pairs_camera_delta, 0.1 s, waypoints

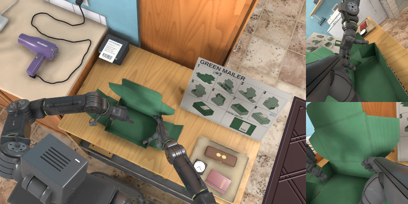R -22 122 1410, -81 -2 59, 32 -85 41, 81, tips 13 -26 94, 17 105 94, 3 105 95, -10 105 93, -25 100 75. L -138 84 1397, 5 31 95, -98 -16 11, 60, tips 13 11 103, 13 -88 104, 5 -37 62, -8 -34 55, -18 -33 50. Base. Camera 2230, 2 -35 -94

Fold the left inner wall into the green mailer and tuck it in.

R: position x=-1 y=+1 z=+1 rotation rx=-0.5 ry=-0.3 rz=+0.1 thumb thumb_x=+0 thumb_y=+0 thumb_z=+0 index index_x=+0 index_y=-1 index_z=+0 middle middle_x=+0 middle_y=+0 middle_z=+0 ring ring_x=-4 ring_y=-1 ring_z=+1 little little_x=+0 little_y=+1 little_z=-2 | L: position x=-20 y=+41 z=-10 rotation rx=-0.9 ry=+1.6 rz=-5.6 grip=-1 thumb thumb_x=+0 thumb_y=-1 thumb_z=+0 index index_x=+0 index_y=+0 index_z=+0 middle middle_x=+0 middle_y=+0 middle_z=+0 little little_x=+0 little_y=+0 little_z=+0 | base forward=+0 left=+0 turn_left=+0.0
